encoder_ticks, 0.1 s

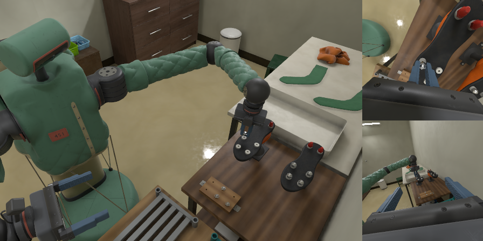R joints 53 35 -17 127 -80 60 -11, 621 -82 406, 17 98 -7, 98 -17 9, 110. L joints 93 81 -77 115 -83 104 150, 619 525 185, 0 0 -100, 90 43 0, 15. Torso joints 489. Camera 969 -133 928, -54 48 -70, 66 75 1
2646,2445,1856,3489,1134,2732,1921,110,3104,2965,1173,3353,1103,3229,3759,15,489

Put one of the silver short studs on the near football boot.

2646,2445,1856,3489,1134,2732,1921,110,3095,2968,1169,3357,1097,3218,3759,6,489
